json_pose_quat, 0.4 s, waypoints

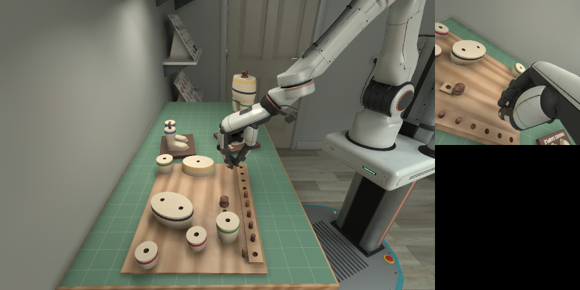R 628 -53 96, 6 -3 -100, 85 -52 7, 0, tips 22 58 176, 34 78 178, 8 72 176, -14 58 81, -31 58 74. Base. Camera 910 464 492, -34 -80 -50, -92 39 1
{"arm": {"position": [0.628, -0.053, 0.096], "rotation": [0.028, 0.871, 0.490, 0.021], "gripper": 0.000, "thumb": [0.022, 0.058, 0.176], "index": [0.034, 0.078, 0.178], "middle": [0.008, 0.072, 0.176], "ring": [-0.014, 0.058, 0.081], "little": [-0.031, 0.058, 0.074]}, "base": [0.000, 0.000, 0.000]}

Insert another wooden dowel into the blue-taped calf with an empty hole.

{"arm": {"position": [0.658, -0.140, 0.129], "rotation": [0.028, 0.868, 0.495, 0.020], "thumb": [0.022, 0.065, 0.174], "index": [0.032, 0.072, 0.176], "middle": [0.008, 0.071, 0.176], "ring": [-0.014, 0.062, 0.079], "little": [-0.030, 0.059, 0.072]}}
